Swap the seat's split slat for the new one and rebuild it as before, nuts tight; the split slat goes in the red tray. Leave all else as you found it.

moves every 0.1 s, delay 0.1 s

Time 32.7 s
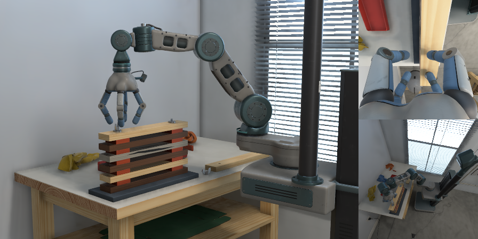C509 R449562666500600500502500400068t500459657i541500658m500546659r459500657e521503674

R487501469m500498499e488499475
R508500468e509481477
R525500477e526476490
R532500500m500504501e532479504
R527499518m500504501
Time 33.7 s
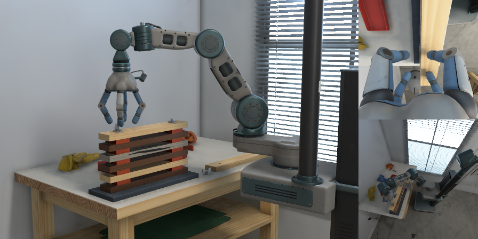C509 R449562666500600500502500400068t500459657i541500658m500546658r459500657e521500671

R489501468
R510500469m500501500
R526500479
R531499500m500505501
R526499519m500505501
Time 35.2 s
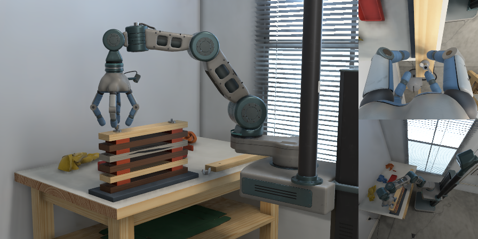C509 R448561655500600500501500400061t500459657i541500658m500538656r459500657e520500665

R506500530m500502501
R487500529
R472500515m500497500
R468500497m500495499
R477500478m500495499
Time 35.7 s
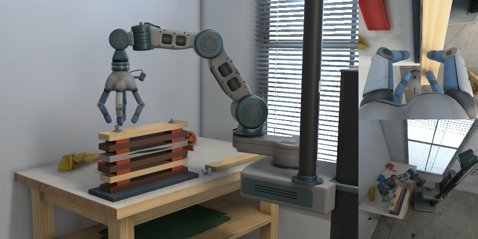C509 R448561666500600500502500400068t500459657i541500658m500545658r459500657e520501671

R493500467
R513500473
R525501484m500504501e524482495
R516503487
R501505481
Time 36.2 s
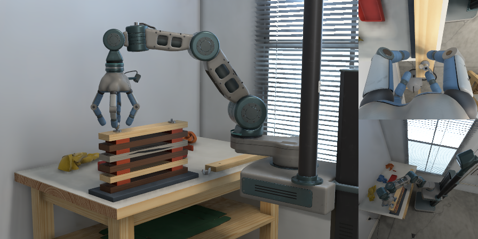C509 R448561656500600500501500400062t500459657i541500658m500540657r459500657e520500665

R495506485
hold
hold
hold
hold
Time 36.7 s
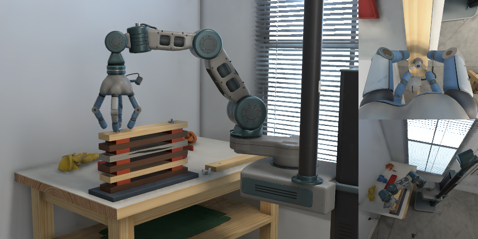C509 R448563650500600500501500400063t500459657i541500658m500541658r459500657e520500662

hold
hold
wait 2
Rt500511500i488500500m500488500r511500500
hold
Rt500512500i487500500m500488500r511500500
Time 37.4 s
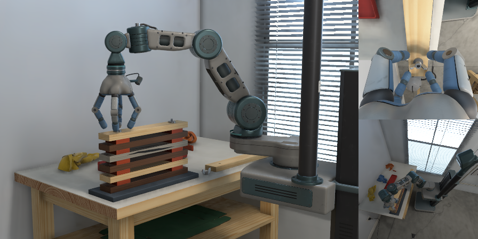C509 R448563650500600500501500400060t500461657i540500658m500539658r461500657e520500662

Rt500512500i487500500m500487500r512500500
Rt500512500i487500500m500488500r511500500
Rt500512500i487500500m500487500r512500500
Rt500505500i494500500m500494500r511500500
Rt500505500i494500500m500494500r505500500
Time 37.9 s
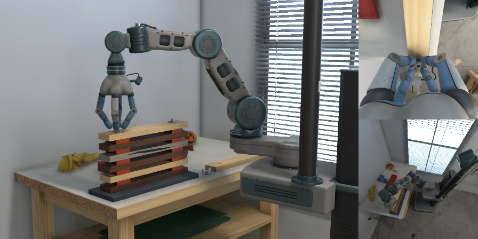C509 R448563650500600500501500400020t500481658i520500658m500520658r478500657e520500662

Rt500504500r505500500
Rt500503498i494500497m500494497r503500497
Rt500505496i490500494m500490494r509500495
R500500501t500504497i491500495m500491495r507500496
R500498501t500505498
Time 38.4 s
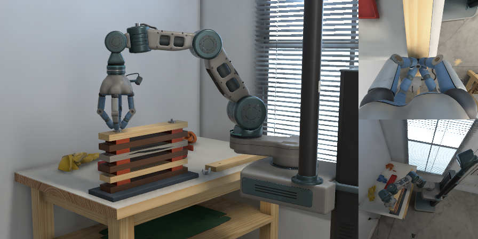C509 R448563650500600500501500400013t500484657i515500658m500516657r484500657e520500662

R500496500
R500496500
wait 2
R500499500
hold
R502492502
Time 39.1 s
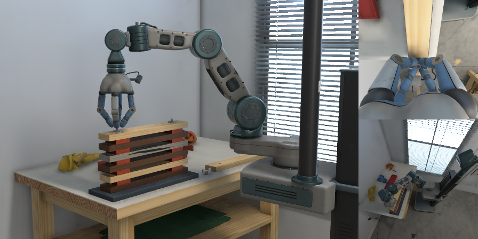C509 R448562650500600500501500400013t500484657i515500657m500516657r484500657e520500662

R504479505500502500500
R513476515500506500500
R524486529500511500500
R532495540500514500500
R535499543500515499500t500505497r508500496
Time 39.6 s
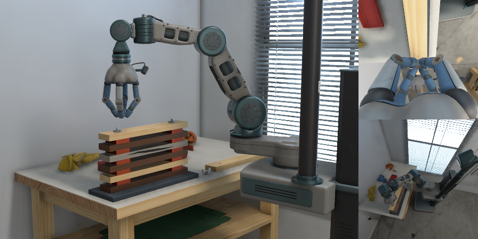C509 R454554657499600500492500400013t500484657i515500657m500516657r484500657e526497666

R536500542500516499500t500506497i490500495m499490495r509500496
R535500542500516500500t500507497i489500494m499489494r510500495
R535499542500516500500t500507497i488500494m499488494r511500495
R535499542500516499500m499488494
R535500542500516499500m499488494
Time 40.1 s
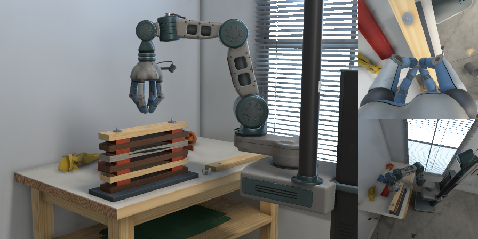C509 R473554680499600500463500407012t500484657i515500657m500515657r484500657e545491677

R535500543500516499500
R535500543500516499500t500506497i490500495m499490495r508500496
R534500542500516500500t500505498i491500496m499492496r507500497
R534504541500516500500t500506497i490500495m499490495r508500496
R534510541500517499500t500505498i492500496m499492496r507500497
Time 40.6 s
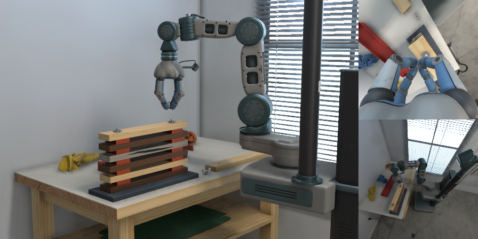C509 R491554704499600500437499422012t500484657i515500657m500515657r484500657e561489683

R532519539500518499500m499492496
R528527535501518500500m499492496
R525535531501517500500t500506497i491500495m499491495r508500495
R522541527500516500500i489500495m499489495r509500495
R520544525500516500500t500507496i488500494m498488494r510500494
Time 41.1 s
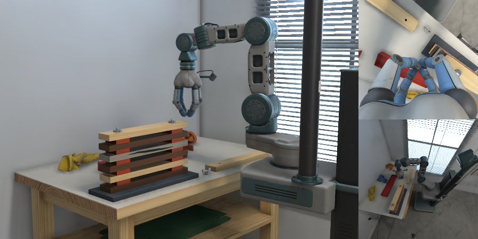C509 R508566724500600500416500447013t500484657i515500657m500516657r484500657e569489687

R519545523501516500500m498488494r510500495
R519545522501516500500m498488494
R518545523500516500500m498488494
R519545524500516500500m498488494
R519545523501516500500m498488494
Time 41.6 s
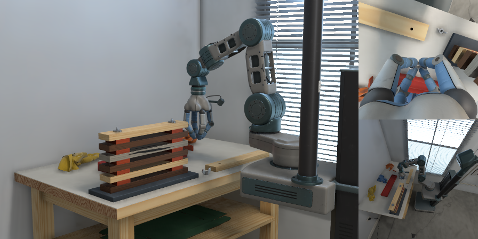C509 R518591737500600499403500474012t500484656i515500657m500516657r484500656e565490696

R517543520501514500500m498488494
R513540517501512500500m498488494
R509533512501508500500m498488494
R504525505m498488494
R501515501m498488494
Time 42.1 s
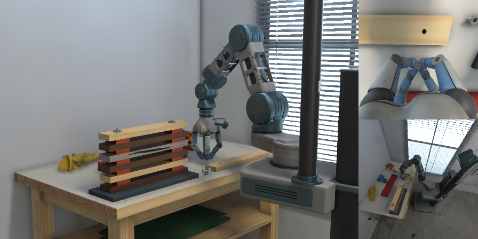C509 R526613747500600500400500498012t500484656i515500657m500516657r484500656e558495710

R499506500m498488494
Rt500506497i490500495m498490495r508500496
Ri489500495m498489495r509500496
R499501500500500500500t500507497i488500494m498488494r510500495
Rt500503499i494500497m499494497r505500498
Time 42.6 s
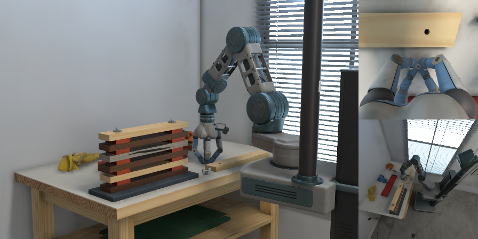C509 R526617747500600500400500498012t500484656i515500657m500515657r484500656e557496712

Rt500501500i501500500m500501500r501500500
R499500500t500498500i502500500m500502500r498500500
Rt500496499i504500500m500504500r496500499
Rt500489500i512500500m500512500r489500500
Rt500478500i527500499m500527499r477500500
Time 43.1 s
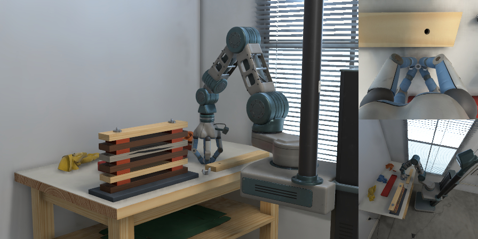C509 R526617747500600500400500499016t500482657i517500657m500517657r482500657e557497712

R499492499t500469501i537500499m500542498r468500501
R499477498t500473501i549500495m500546496r468500500
R496464494t500479500i525500499m500524499r478500500
R491456488i509500501m500506501
R487453483i496500503r495500500
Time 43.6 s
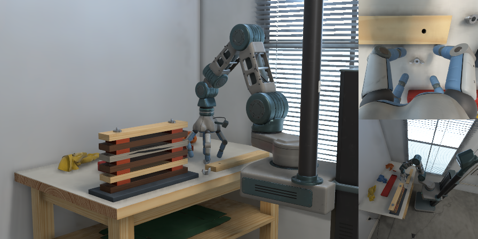C509 R526608746500600500400500498099t500446658i564500655m500564655r446500657e561494706

R485451480i495500502m500495502e516492473
R485451480
R485451481
R484451480
R484451479
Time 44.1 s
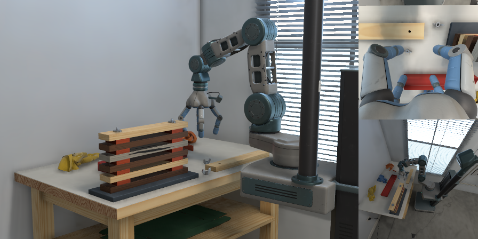C509 R518582736500600501400500498100t500441657i560500658m500559657r441500657e569489692

R482453477
R479457473
R475465468
R471474463
R468484459
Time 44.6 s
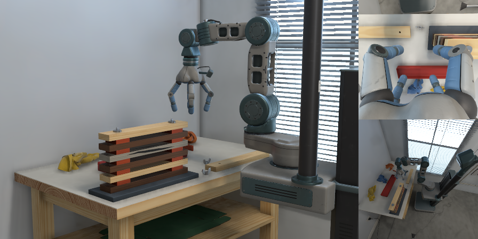C509 R508558723500600501400500498099t500441657i560500658m500559658r441500657e569489684

R466493457
R466498456
R466500457
R466500457
R466500457
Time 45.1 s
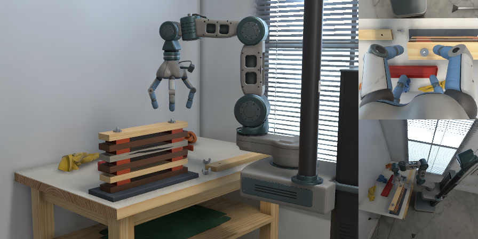C509 R490554699500600501400500498099t500441657i560500658m500559658r441500657e559489678

R467500457
R467500457
R472505463
R480514475
R489515487
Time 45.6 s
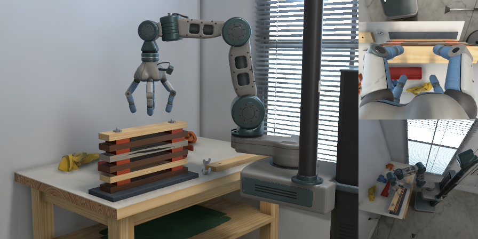C509 R473555676501600501400501498099t500441657i560500658m500559658r441500657e545490671

hold
R500501499
hold
hold
R500513501
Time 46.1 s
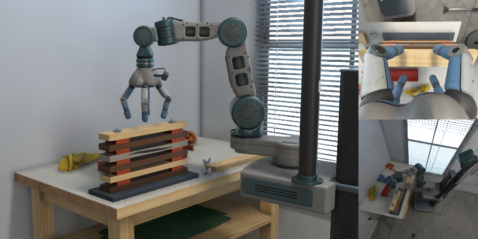C509 R470558673500600500400500498099t500441657i560500658m500559658r441500657e542491670

R500526501
R500533501
R500534500
R500530500
R500524500
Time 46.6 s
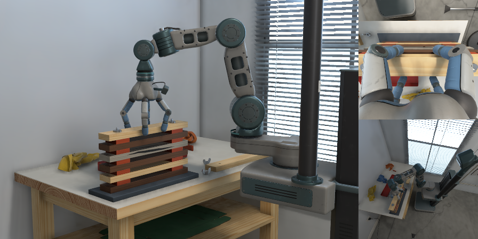C509 R470572673500600500400500498099t500441657i560500658m500559658r441500657e540491671

R500514500
hold
hold
hold
R500500500t500506500i494500500m500494500r506500500
Rt500512500i488500500m500488500r512500500
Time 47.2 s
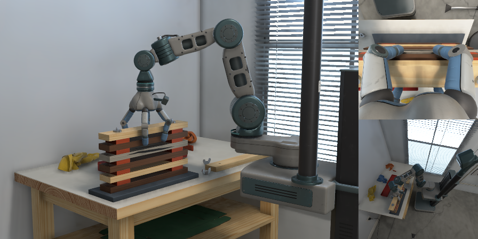C509 R470578673500600500400500498099t500441657i560500658m500559658r441500657e539491671

Rt500512500i488500500m500488500r512500500
Rt500511500i488500500m500488500r512500500
Rt500503499i494500499m500494499r506500499
Rt500512497i481500495m500480495r520500495
Rt500521494i468500490m500467489r533500489
Rt500523493i466500488m500465488r536500488
R500497500
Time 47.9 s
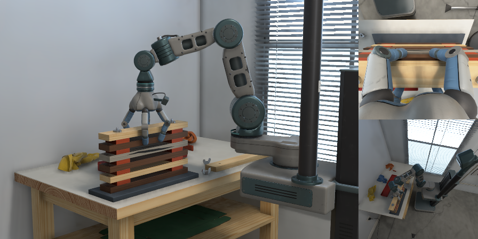C509 R470578673500600500400500498078t500452657i549500657m500549657r451500657e539491671

R500485500
R500472500r534500488
R501465500
R501462500
R501462501
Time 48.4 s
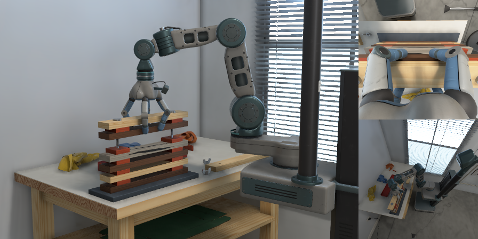C509 R470567673500600500400500498078t500452657i548500657m500549657r451500657e541491670

R503465504
R511474518
R521484533
R528492542
R531496545
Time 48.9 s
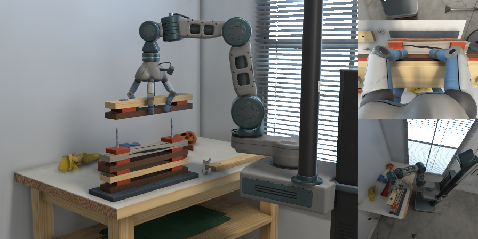C509 R476554683500600500400500498078t500452657i548500657m500549657r451500657e547490672

R531499546
R531499546
R531499546
R530498546
R530498546
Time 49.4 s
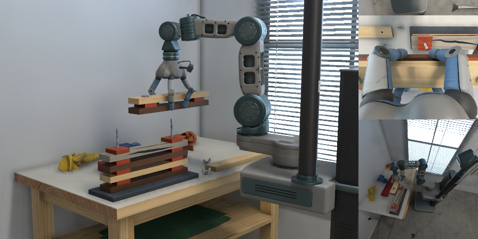C509 R493554708500600500400500498078t500452657i548500657m500549657r451500657e559489680

R530498545
R531498545
R530499546
R530504545
R529511544
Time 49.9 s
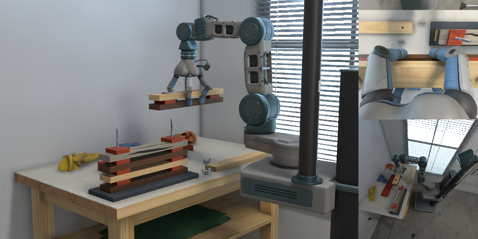C509 R509554733500600500400500498078t500452657i548500657m500549657r451500657e565489687

R527520540
R524528537
R521536532
R519541528
R517544525
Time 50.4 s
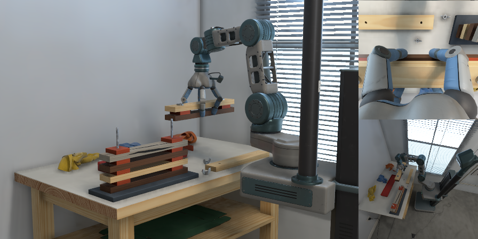C509 R522570754500600500400500498078t500452657i548500657m500549657r451500657e567490698

R516545524
R516545524t500521494m499466488
R516544525
R516544524m499466488
R516544523m499466488
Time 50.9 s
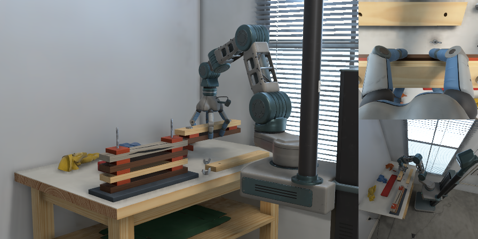C509 R531595768500600500400500498078t500452657i548500657m500549657r451500657e565495712

R513541520m499466488
R510536516m499466488
R505528508m499466488
R501519502i467499489m498466488r534499488
R499509499i467499489m498466488r534499488
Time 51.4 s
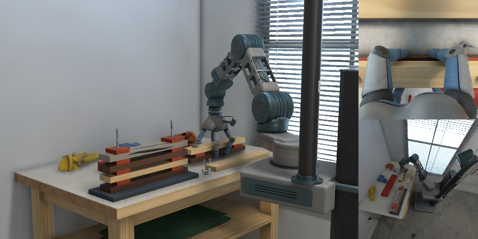C509 R537615776500600500400500498078t500452657i548500657m500549657r451500657e563503726

Ri467499489m498466488r534499488
Ri467499489m498466488r534499488
Ri467499489m498466488r534499488
Ri467499489m498466488r534499488
Ri467499489m498466488r534499488
Ri467499489m498466488r534499488
R500498499i467499489m498466488r534499488
Ri467499489m498466488r534499488
Ri467499489m498466488r534499488
Ri467499489m498466488r534499488
Ri467499489m498466488r534499488
R500500500t500511498i483500496m499482496r518500496
R500499500t500499500i499500500m500499500r501500500
Rt500498500i502500500m500502500r498500500
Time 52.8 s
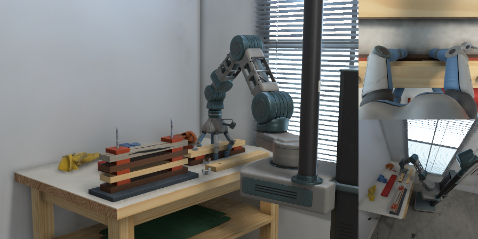C509 R536617776500600500400500498078t500452657i548500657m500549657r451500657e562504727

Rt500496500i504500500m500504500r496500500
Rt500492500i509500500m500509500r492500500
Rt500491501i509500500m500509500r491500500
R500493500t500494501r494500500
R500480500t500498500i502500500m500502500
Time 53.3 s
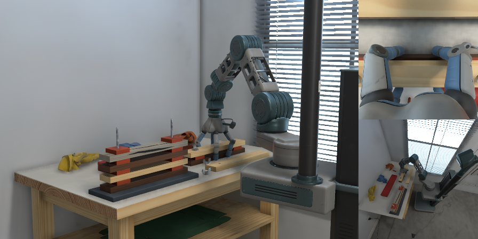C509 R536616776500600500400500498097t500442657i558500657m500558658r442500657e562504727

R500470499r500500501
R500467498t500501500r501500500
R499466497499501500500r501500500
R497464493
R494463488500502500500
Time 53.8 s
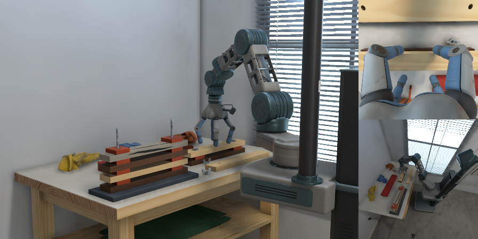C509 R536599775500600500400500499099t500442657i559500657m500559658r442500658e565498720

R490463481500504500500e507488476
R487464473499505500500
R484466467499506500500
R481468463500506500500
R480469461500507500500
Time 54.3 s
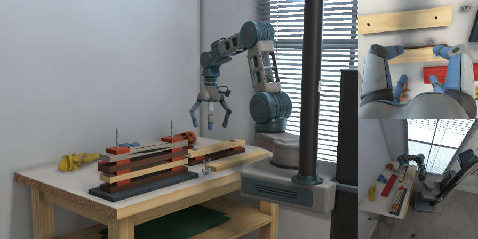C509 R530580761499600500400499508098t500442657i559500657m500559658r442500658e568492706

R481469461499507500500
R481469461499507499500
R480470461499507499500
R479471460499507500500
R477475459499508500500
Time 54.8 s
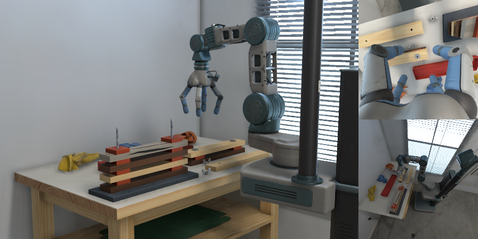C509 R519563740500600501402500521098t500442657i559500657m500559658r442500658e570489690

R474479459499508500500
R470485459499507500500
R468490458499507500500
R467494459499507500500
R466498459500507500500
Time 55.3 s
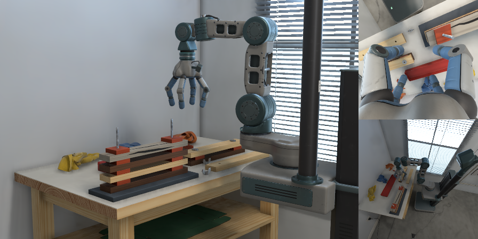C509 R504554717500600500406500535098t500442657i559500657m500559658r442500658e567489681

R466500460500507500500
R465500460500507500500
R465500460499507501500
R465500460499507501500
R466500460500507500500
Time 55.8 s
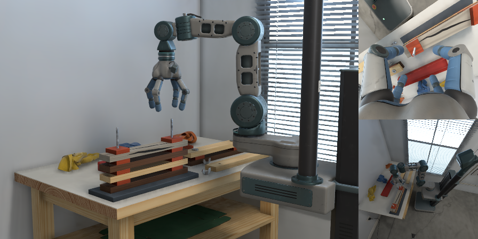C509 R486554695500600500412500548098t500442657i559500657m500559658r442500658e556489675

R466500459500507500500
R465500459500507501500
R466500460500507501500
R466500460500506501500
R465500460500506501500
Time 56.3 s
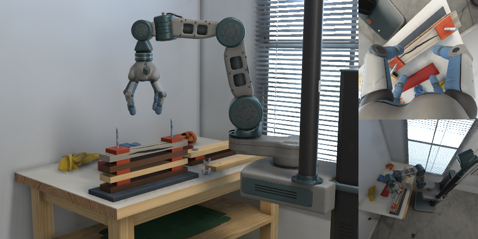C509 R467554673500600500419500559098t500442657i559500657m500559658r442500658e541490667

R465500460499507501500
R466500460499507500500
R472505467500506500500
R480514477500504501500
R489515488
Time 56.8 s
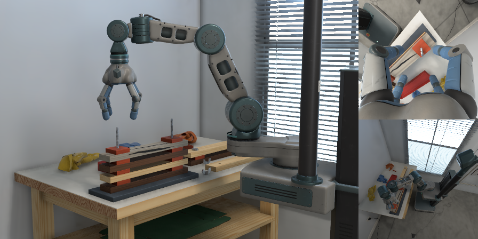C509 R450555652501600500427500568098t500442657i559500657m500559658r442500658e523496657

R496508496500501501500
hold
hold
hold
hold
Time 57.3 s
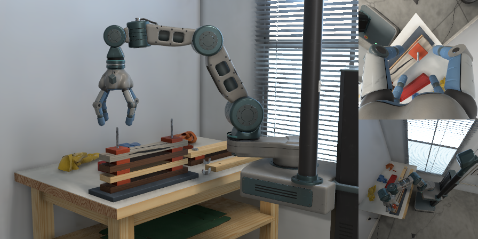C509 R448559650500600500428500570098t500442657i559500657m500559658r442500658e520497655

hold
R501500501
hold
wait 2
R500514500
R499529500
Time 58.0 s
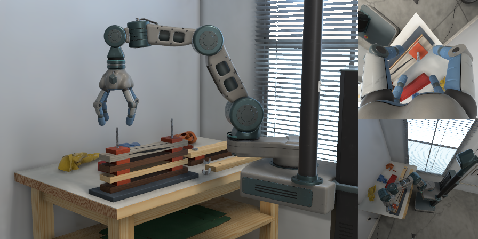C509 R448559650500600500428500570098t500442657i559500657m500559658r442500658e521497655

R499538500
R500540500
R501536500
R500529501
R500517501
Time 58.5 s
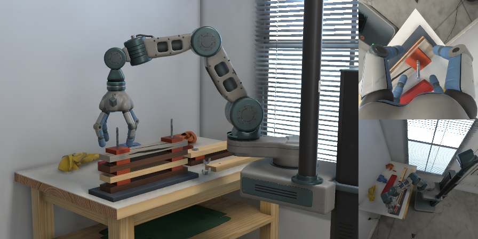C509 R448577650500600500428500570098t500442657i559500657m500559658r442500658e519498656

hold
hold
hold
Rt500506500i494500500m500494500r506500500
Rt500512500i488500500m500488500r512500500
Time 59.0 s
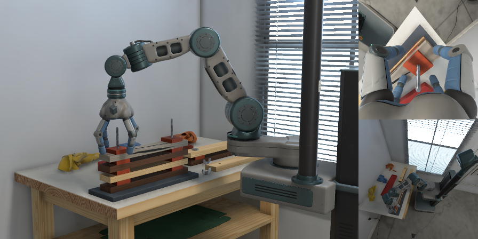C509 R448582650500600500428500570098t500442657i559500657m500559658r442500658e518498656

Rt500512500i488500500m500488500r512500500
Rt500512500i488500500m500488500r512500500
Rt500512500i488500500m500488500r512500500
Rt500512500i488500500m500488500r512500500
Rt500505500i489500500m500489500r507500500
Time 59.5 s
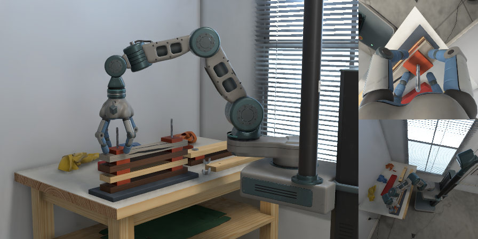C509 R448582651500600500428500570066t500459658i544500658m500544658r457500658e518498656

Rt500505500i495500500m500494500r506500500
R500500500t500502499i499500499m500499499r502500499
Rt500507498i493500497m500492497r509500497
Rt500511496i485500494m500485494r516500494
Rt500513495i481500493m500481493r519500493
R500498500
